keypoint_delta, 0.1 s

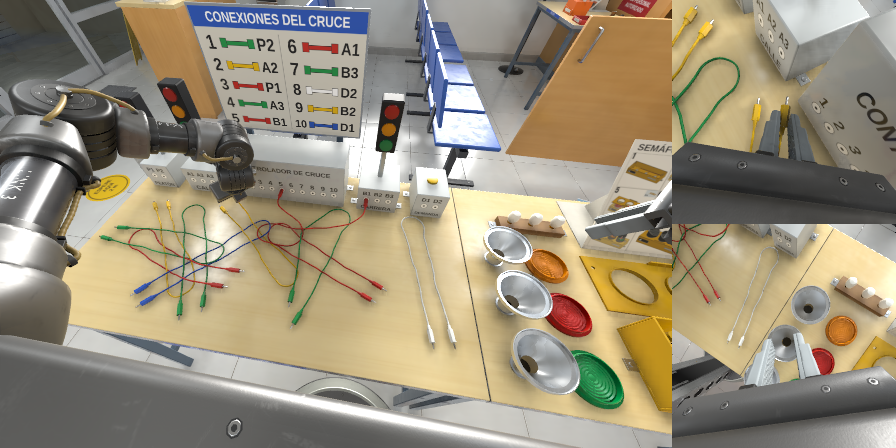R 432 319 251, -25 91 34, 81 0 59, 26. L -321 543 558, -41 77 49, 76 0 64, 12. Base. Camera 616, 0 78 62, 100 0 0

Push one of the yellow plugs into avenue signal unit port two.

R500500500 L550486480503499500519498518 B500500500
